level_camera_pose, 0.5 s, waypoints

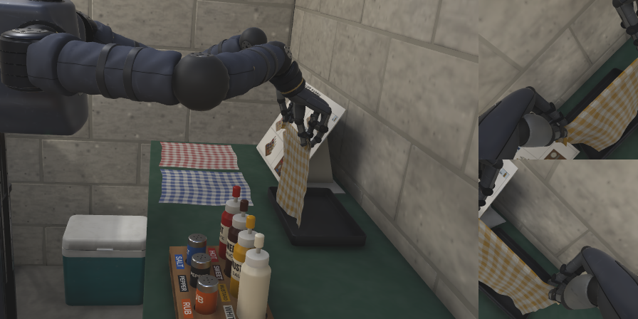R 192 349 1191, 5 100 2, 94 -5 34, 0, tips 14 37 126, 24 51 126, 4 52 127, -11 43 56, -22 42 51. L 164 351 1392, 5 100 -1, -100 5 7, 0, tips 14 -41 126, 21 -55 127, 4 -52 127, -12 -47 122, -28 -49 109. Base. Camera 605, 3 33 94, 100 -9 0
R548587548505600502594495534000t500500500i500500500m500500500r500500500l500500500 L541588598505600499400505507000t500500500i500500500m500500500r500500500l500500500 B500500500

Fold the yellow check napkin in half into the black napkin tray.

R545586545505600502594495534000t504526490i497488495m501487493l501499500 L537586595505600499400505507000t503475490i499515494m500508495
